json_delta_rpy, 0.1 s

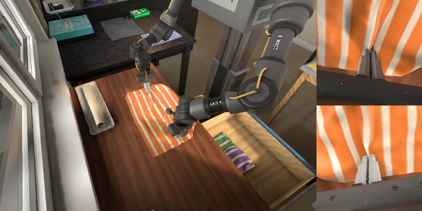R 439 -134 817, 2 21 -98, 100 -6 1, 2. L 464 236 816, 0 -13 -99, -100 5 0, 2. Camera 783 602 1606, -32 -57 -76, -86 51 -1

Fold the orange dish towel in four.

{"right": {"grip": 0.00}, "left": {"grip": 0.01}}
